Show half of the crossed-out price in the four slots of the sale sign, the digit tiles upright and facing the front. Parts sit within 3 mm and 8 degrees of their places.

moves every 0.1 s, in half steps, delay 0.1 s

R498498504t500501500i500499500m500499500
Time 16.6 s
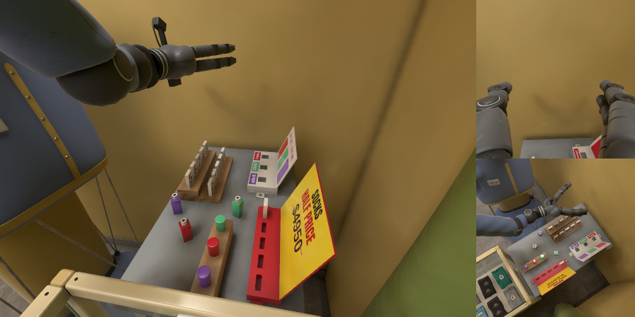C533 R472517409532507594594489469152t500408677i515590678m485590678e423424266

R500508500494498503500t500509500i500491500m500491500e496502487
R500522494486496505500t500512500i500488500m500488500e485500475
R503542486474494510500t500511500i500489500m500489500e476496462
R508562479460492516500t500509499i500490499m500490499e470494459
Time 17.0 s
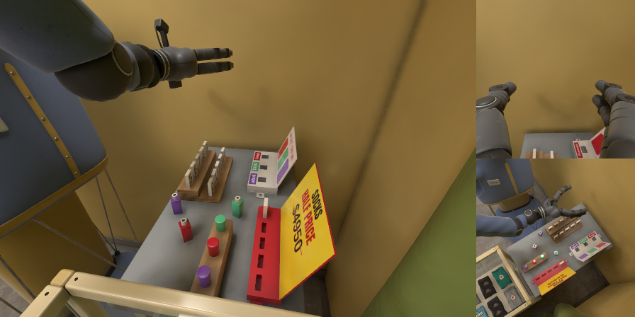C533 R472523407529518594596490472136t500419677i515579679m485579679e420424262

R512574475451492518500t500507499i500489499m500489499e474494467
R512584472445490521500t500506500i500489500m500489500e480478508
R512586472445490521500t500506500i500488500m500488500e485454563
R511584476444490522500t500507500i500488500m500488500e491444599
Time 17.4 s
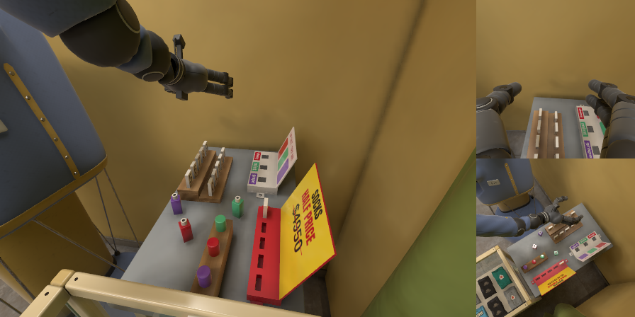C533 R475542400517554583598496482116t500427677i515566678m485566678e417420264

R511584479445490521500t500508500i500488500m500488500e502454610
R511580479451492518500t500508500i500488500m500488500e513470611
R508576479458492514500t500508500i500488500m500488500e522484606
R506572483464494511500t500509500i500488500m500488500e526496596
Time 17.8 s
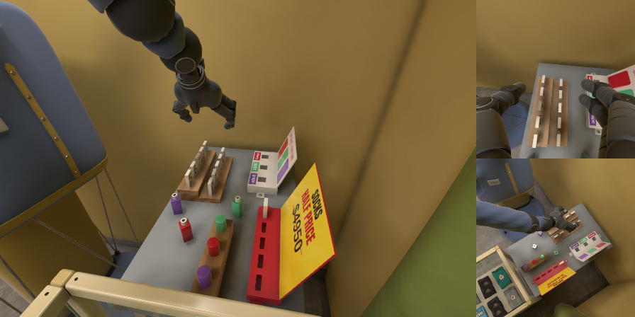C533 R477558395504578562599505488095t500435677i515553678m485553678e418414281

R506566489471496510500t500509500i500488500m500488500e528508580
R504560493478496509500t500510500i500488500m500488500e529516566
R500550497486496505500t500509500i500488500m500488500e531524534
R499538501493498501500t500511500i500488500m500488500e536532494
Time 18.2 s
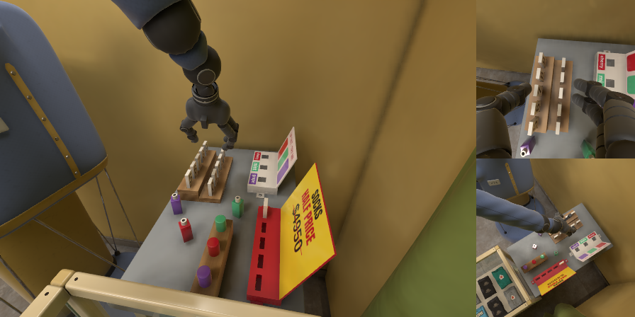C533 R478574392495589546599511491067t500448677i515538678m485538678e425416299

R497524500t500512500i500488500m500488500e528528480
Rt500512500i500488500m500488500e513514488
Rt500512500i500488500m500488500
R498496504t500512500i500495500m500495500
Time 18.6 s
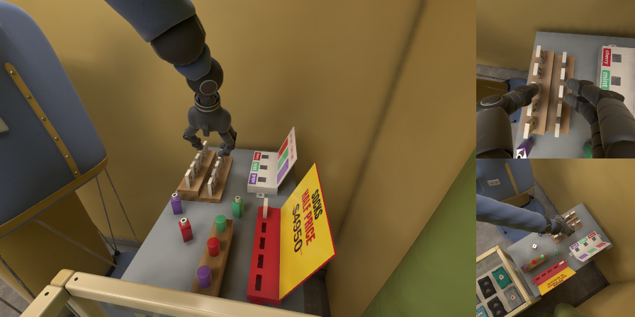C533 R478578392495589545599510491043t500460677i515526678m485526678e429420296

Rt500512500i500495500m500495500
Rt500512500
Rt500502500i500498500m500498500
R498498504t500507498i500493498m500493498
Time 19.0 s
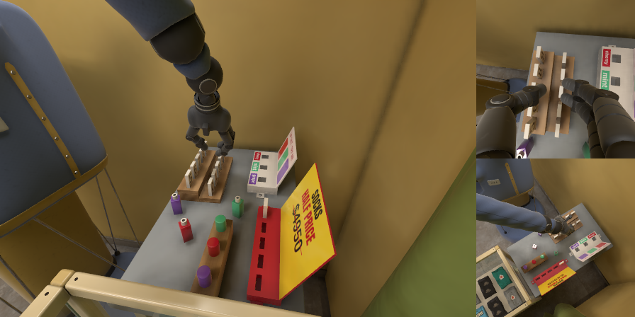C533 R478577392495589545599510491023t500474677i515520678m485520678e429419296

Rt500504500i500499500m500499500
Rt500508498i500495498m500495498
Rt500514496i500491497m500491497
Rt500501500i500501500m500501500
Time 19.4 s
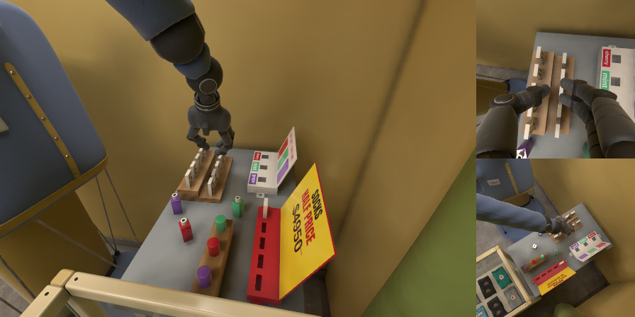C533 R478577392495589545599510491010t500482675i515514676m485514676e429419297

R500502503t500498502i500504502m500504502
R503514500
R507530499497500500500i500504501m500504501
R511544498
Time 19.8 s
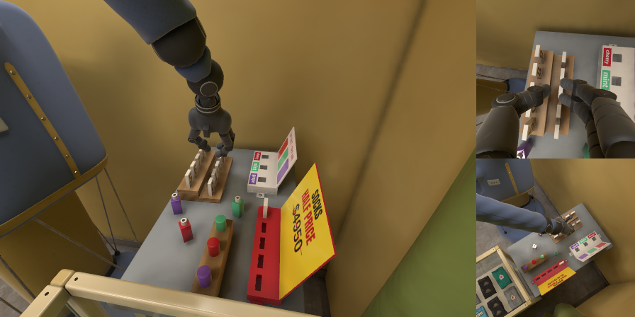C533 R479581392495590544599510491015t500480677i515518678m485518678e431422297

R510550499
R506546500
R500538503
R499526501
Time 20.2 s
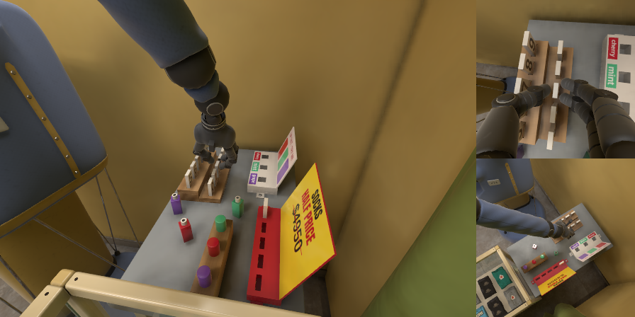C533 R481591391495590544599510491016t500480677i515519678m485519678e437428299

R499520501e517526486
R499510501e512520483
R499502501
hold
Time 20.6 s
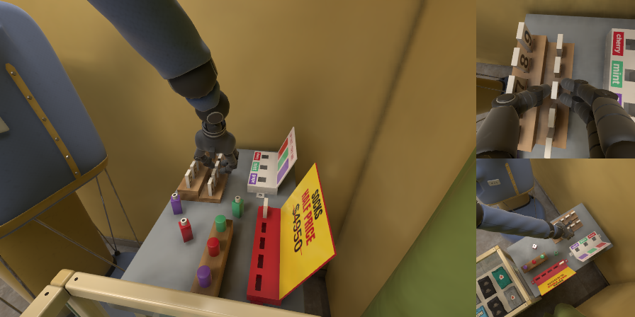C533 R481594391495590544599510490016t500480677i515519678m485519678e439432297

hold
hold
Rt500501500
Rt500505500i500495500m500495500
hold
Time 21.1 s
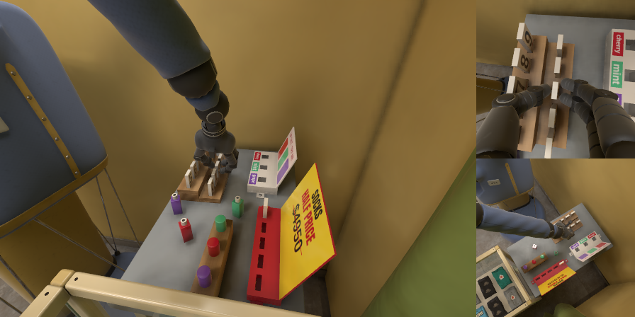C533 R480594391495590544599510491014t500481677i515518678m485518678e439431297

Rt500505500
Rt500505500i500495500m500495500
Rt500502500i500499500m500499500
Rt500511495i500492497m500492497
Rt500520490i500485493m500485493
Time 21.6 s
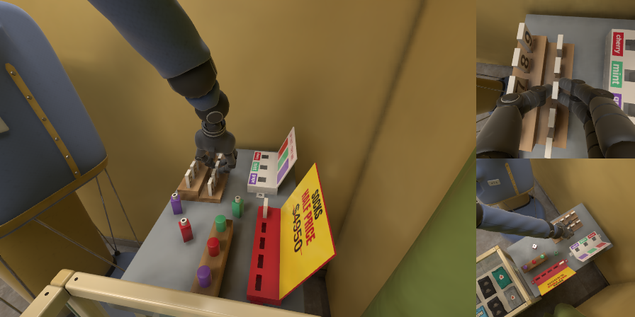C533 R480594391495590544599510490007t500485678i515514679m485515679e439431297

Rt500525486i500480491m500480491
R499486501
R499468501t500524487i500480491m500480491
R497450500500504500500
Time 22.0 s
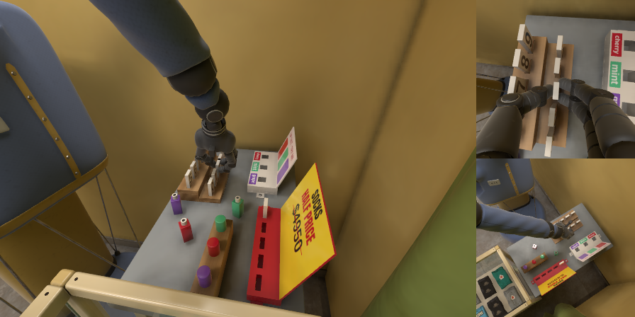C533 R481592391495590544599510490004t500487676i515514678m485514678e439431297

R500438497500508500500t500523488
R505436487501520501500e464466468
R511442479503536503500e463470455
R512458472506550503500e477496426
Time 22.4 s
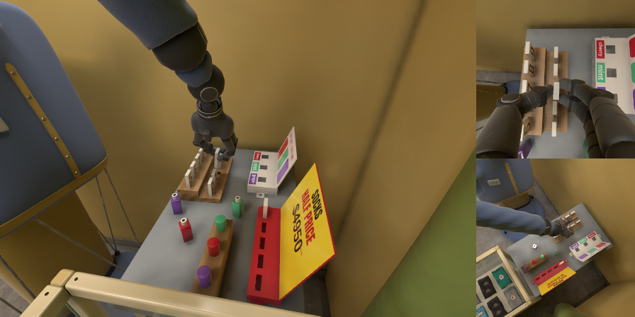C533 R481579389500589545597511479003t500487676i515514678m485514678e431423292

R514476468506556503500e488514413
R515488464504560504500e499530411
R514494465504562504500e500530426
R515496467504564502500
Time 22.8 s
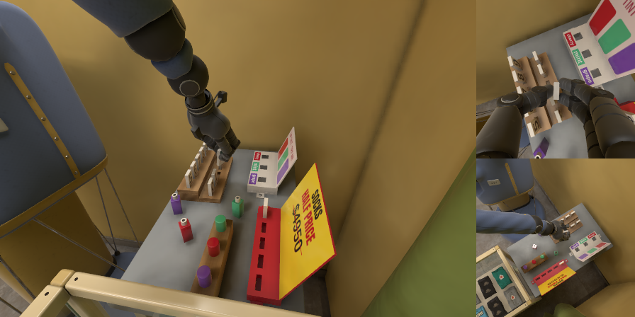C533 R486575380519588544575516436003t500487676i515514678m485514678e427426271

R514496468504562502500
R515494469503562503500
R515496467504562504500e492484515
R517496465504564504500e493482528
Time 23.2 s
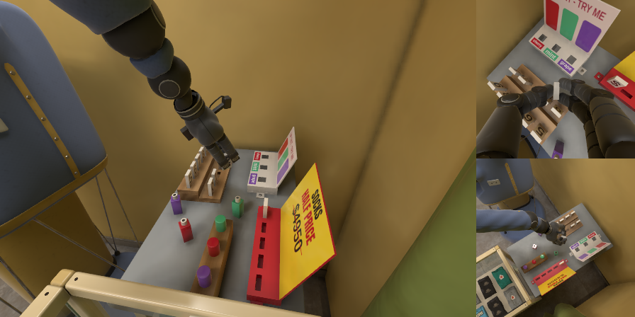C533 R489574373534587536542520412003t500487676i515514678m485514678e426425270

R515496467503562503500e496482534
R515498469503562503500e500482544
R517498468503562503500e501482548
R517496468503564503500e502484552
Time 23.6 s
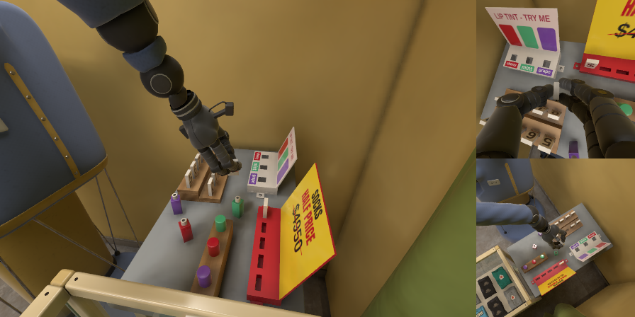C533 R494574363546587518491524403003t500487676i515514678m485514678e424420279

R517496468504564504500e504488554
R518496467504564504500e507490554
R520496468503562503500
R520496468503564503500
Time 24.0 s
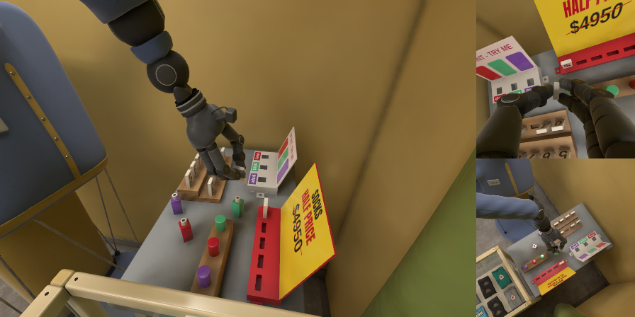C533 R498573355547588499447527420003t500487676i515514678m485514678e425417290

R520496468503564503500e514506544
R520496468504562504500e516508540
R520496468504564504500
R518496470503562503500
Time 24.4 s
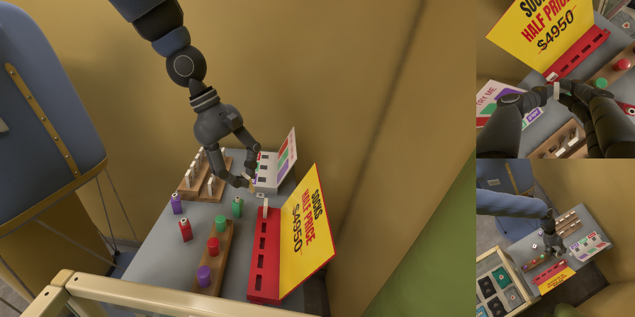C533 R502573348541590483418528449003t500487676i515514678m485514678e427418296

R520498468503562503500
R520504468503560503500e529528517
R517516471503554503500e532534514
R514532476503546503500e538542508
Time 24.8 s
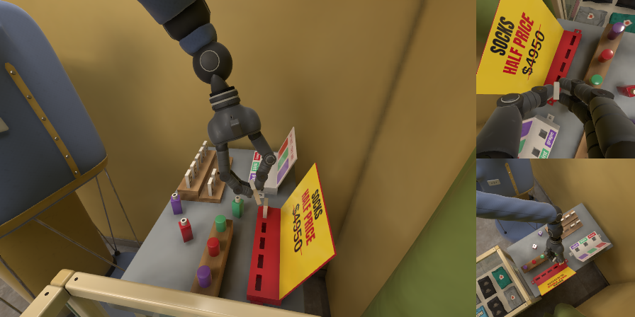C533 R506574339526592469404526497003t500487676i515514678m485514678e433424300

R511546482503536503500t500522489i500479490m500479490
R507548490501522501500e544552495
R503542497e540556479
R499526501e531544477
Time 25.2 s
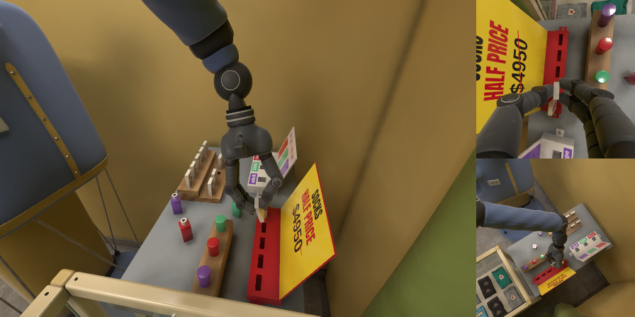C533 R508585336518593467404524515003t500487676i515513678m485514678e442435297

R497508503499500499500e516524488
hold
hold
hold
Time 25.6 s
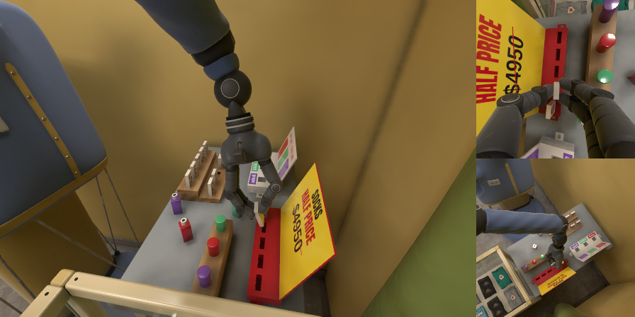C533 R508586336519592466404525515003t500487676i515513678m485514678e444437296

R501500501
R504504499501500501500
R506506500
R506508500501502501500
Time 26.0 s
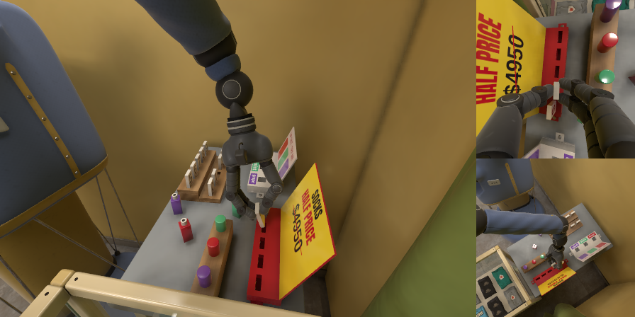C533 R509587336518593467404524515003t500487676i515513678m485514678e444438295

R503508503
R500508503
R497506503
R499504501
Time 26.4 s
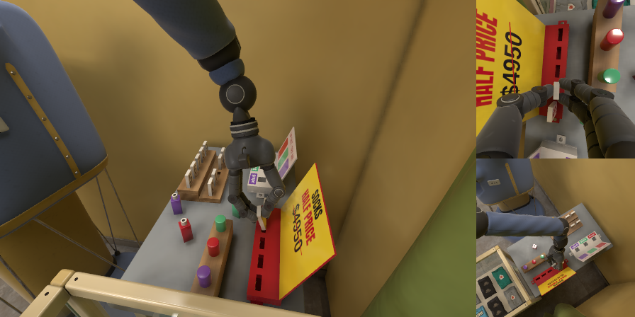C533 R509589336517593467404524516003t500487676i515513678m485514678e445440295

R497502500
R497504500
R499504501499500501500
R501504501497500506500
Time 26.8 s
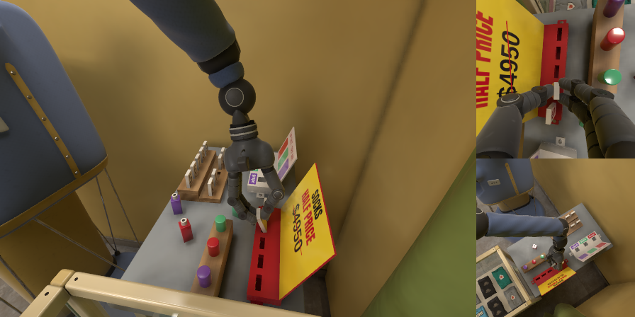C533 R509590335517593467404523516003t500487676i515513678m485513678e446441295

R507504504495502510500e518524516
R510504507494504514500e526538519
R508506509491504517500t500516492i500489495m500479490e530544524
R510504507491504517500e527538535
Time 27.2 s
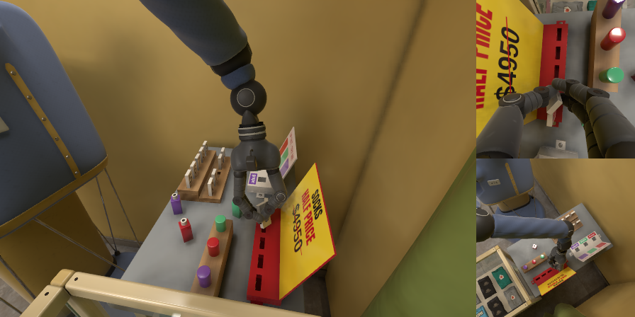C533 R511592336507593463403514517000t500492674i515502673m485513677e450447299

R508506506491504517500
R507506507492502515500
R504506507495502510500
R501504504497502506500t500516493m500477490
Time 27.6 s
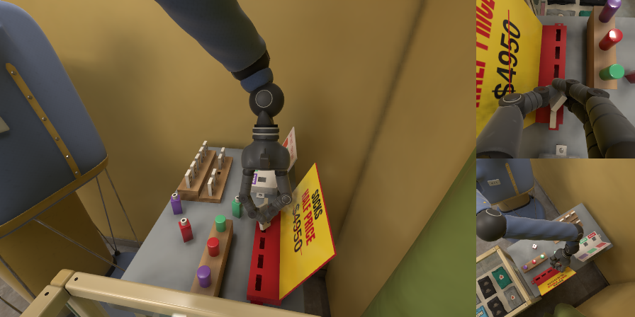C533 R512593337497591459402505519000t500492674i515502673m485513677e453451306

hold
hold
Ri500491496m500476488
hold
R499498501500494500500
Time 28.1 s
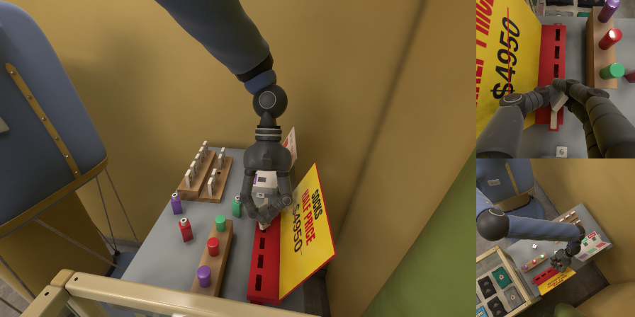C533 R512594337495591458402504519000t500492675i515502674m485513678e454452308

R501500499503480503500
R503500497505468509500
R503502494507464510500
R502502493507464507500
